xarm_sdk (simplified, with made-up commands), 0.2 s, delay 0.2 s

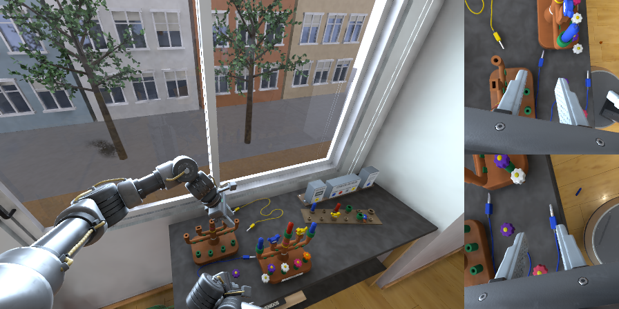R 378 63 155, 37 -33 -87, -85 -50 -17, 38. L 576 133 283, 14 -46 -88, -96 -29 0, 38. Base. Camera 136 21 899, 80 19 -57, 24 -97 0
right.set_servo_cartesian([377.9, 63.3, 155.2, -168.9, -27.5, -64.5])
right.set_gripper_position(295)
left.set_servo_cartesian([576.2, 133.2, 283.4, -179.9, -28.9, -73.1])
left.set_gripper_position(294)
base.move(0.0, 0.0, 0.0)

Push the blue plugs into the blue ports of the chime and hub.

right.set_servo_cartesian([378.2, 63.3, 144.2, -168.9, -27.5, -64.5])
left.set_servo_cartesian([576.6, 133.1, 272.7, -179.9, -28.9, -73.1])
base.move(0.8, 0.0, 0.1)
